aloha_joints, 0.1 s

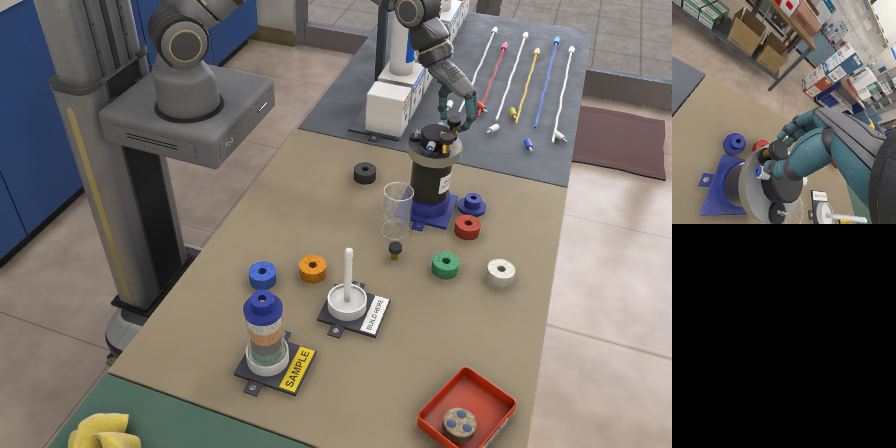R joints -48 51 -64 79 40 42 10, 626 38 200, -1 1 -100, 91 -41 -2, 33, tips 13 17 104, 18 63 105, 3 62 106. Torso joints 521. Base. Camera 784 -994 830, -27 70 -66, 93 37 1
[-0.834, 0.895, -1.125, 1.386, 0.702, 0.730, 0.174, 0.41, 0.013, 0.017, 0.104, 0.018, 0.063, 0.105, 0.003, 0.062, 0.106, 0.521, 0.000, 0.000, 0.000]

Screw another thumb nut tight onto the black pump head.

[-0.532, 0.665, -0.728, 1.444, 0.844, 0.637, -0.635, 0.40, 0.013, 0.017, 0.104, 0.018, 0.062, 0.106, 0.003, 0.062, 0.106, 0.521, 0.000, 0.000, 0.000]
